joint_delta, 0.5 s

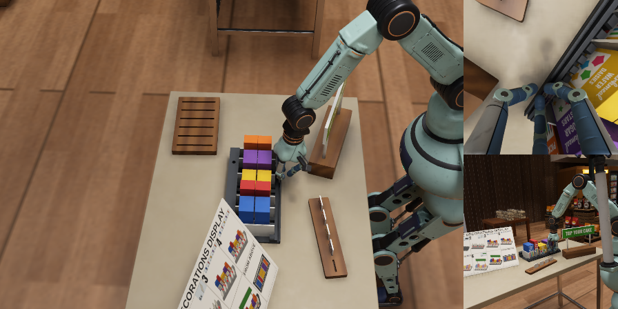R joints -20 29 109 -7 29 25, 452 164 42, 10 2 -99, 99 2 10, 13, tips 0 -14 147, 13 7 146, -13 5 146. Torso joints 281. Base. Camera 494 1274 1389, 7 -65 -75, -100 -8 -2

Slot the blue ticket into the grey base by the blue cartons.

R517426529516542468501t500501500i500500500m501503501 B500500500
